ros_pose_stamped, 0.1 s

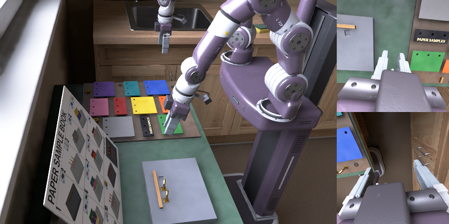R 336 -415 939, 0 0 -100, 0 -100 0, 94. L 417 164 911, 24 -3 -97, -11 -99 0, 25. Base. Camera 623 941 1555, -20 -79 -59, -98 19 8
right_pose: {position: {x: 0.3360, y: -0.4153, z: 0.9394}, orientation: {x: -1.000, y: 0.000, z: 0.001, w: 0.000}}
right_gripper: {position: 0.0940}
left_pose: {position: {x: 0.4169, y: 0.1641, z: 0.9108}, orientation: {x: 0.991, y: -0.052, z: 0.121, w: 0.008}}
left_gripper: {position: 0.0249}
base: {forward: 0.0000, left: 0.0000, turn_left: 0.000}

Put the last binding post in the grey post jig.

right_pose: {position: {x: 0.3358, y: -0.4152, z: 0.9393}, orientation: {x: -1.000, y: 0.000, z: 0.001, w: 0.001}}
left_pose: {position: {x: 0.4020, y: 0.1089, z: 0.9074}, orientation: {x: 0.994, y: -0.045, z: 0.101, w: 0.011}}
base: {forward: 0.0002, left: 0.0000, turn_left: 0.000}
